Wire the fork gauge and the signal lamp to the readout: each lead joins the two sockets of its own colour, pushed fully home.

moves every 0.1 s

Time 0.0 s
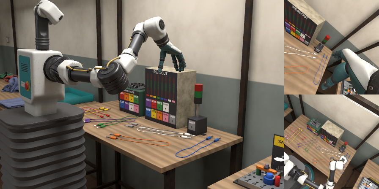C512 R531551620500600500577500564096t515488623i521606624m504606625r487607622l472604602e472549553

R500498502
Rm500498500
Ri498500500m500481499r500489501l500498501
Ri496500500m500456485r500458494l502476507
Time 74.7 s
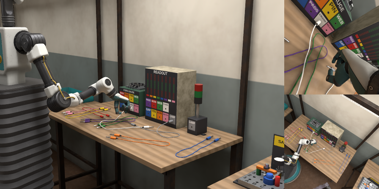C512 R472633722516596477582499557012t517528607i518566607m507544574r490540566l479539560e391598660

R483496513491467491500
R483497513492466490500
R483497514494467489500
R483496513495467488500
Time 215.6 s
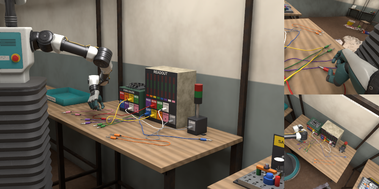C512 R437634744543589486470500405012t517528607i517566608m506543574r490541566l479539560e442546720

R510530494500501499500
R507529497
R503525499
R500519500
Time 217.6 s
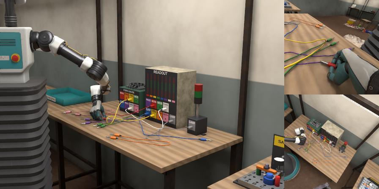C512 R439648743543589486470500405001t518536604i519561605m506543571r490540563l479539557e434564713

Rm500500497r500500497l501501497
Rt500508497m500500497
Ri501491496m500500497r500500497l500500498
Rt500509496i501490496m500500497l500500498
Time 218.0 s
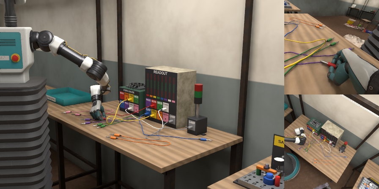C512 R439648743543589486470500405000t518537604i519560606m506543568r490540560l479540555e434564713

Rt500508496i501491496
R499498501t500502500i501496499m500500502r500500501l500500501
Rt500494502i500503501m500500506r500499503
Rt499490502i499506502m500500506r499501505l500499505
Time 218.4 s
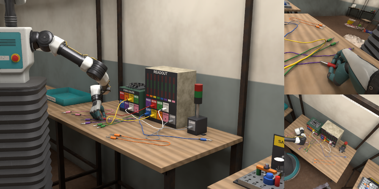C512 R439648743543589486470500405004t518534606i518561606m506543571r490539561l479540555e434564713

Rt499490501i498507501m500500505r500500505
Rt499494500i498507501r500501504l500500504
R499498500t500499500i499506502r500500503
Ri500501500
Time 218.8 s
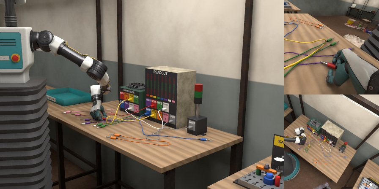C512 R439648743543589486470500405014t517527606i517569608m506543574r490540567l479539560e434564713

R499496501i500499500
R499495501i500498500r500500499
R497491502
R493483505
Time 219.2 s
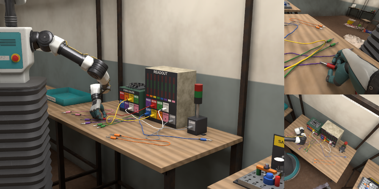C512 R439646743543589486470500405013t517527607i517567608m506543574r490540566l479539560e435562713

R489477509
R488476510
R489481509
R493489505
